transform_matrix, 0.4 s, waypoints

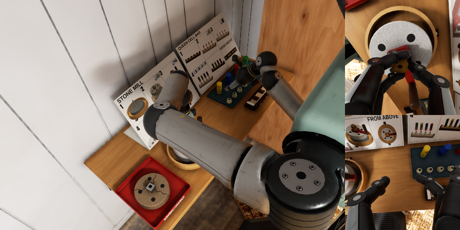R 521 -296 223, 61 -2 -79, -2 -100 1, 48, tips 0 -34 145, 23 96 135, 0 32 147, -23 102 129. L 564 -8 129, 0 -1 -100, 91 -42 0, 26, tips 0 18 144, 23 3 143, 0 -25 146, -23 0 143. Base. Camera 72 479 1038, 50 -44 -74, -75 -65 -13
right matrix: 0.793 -0.019 0.610 0.521 -0.009 -1.000 -0.019 -0.296 0.610 0.010 -0.793 0.223; gripper: 0.048; thumb: 0.000 -0.034 0.145; index: 0.023 0.096 0.135; middle: 0.000 0.032 0.147; ring: -0.023 0.102 0.129
left matrix: 0.415 0.910 -0.004 0.564 0.910 -0.415 -0.008 -0.008 -0.009 0.000 -1.000 0.129; gripper: 0.026; thumb: 0.000 0.018 0.144; index: 0.023 0.003 0.143; middle: 0.000 -0.025 0.146; ring: -0.023 0.000 0.143
base: 0.000 0.000 0.000

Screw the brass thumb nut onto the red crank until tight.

right matrix: 0.792 -0.019 0.610 0.520 -0.008 -1.000 -0.020 -0.296 0.610 0.011 -0.792 0.223; gripper: 0.049; index: 0.023 0.100 0.131; middle: 0.000 0.032 0.146; ring: -0.023 0.103 0.130
left matrix: 0.960 0.281 -0.004 0.561 0.281 -0.960 -0.008 -0.008 -0.006 0.007 -1.000 0.130; gripper: 0.011; thumb: 0.000 -0.002 0.135; index: 0.023 0.008 0.141; middle: 0.000 -0.008 0.142; ring: -0.023 0.000 0.144
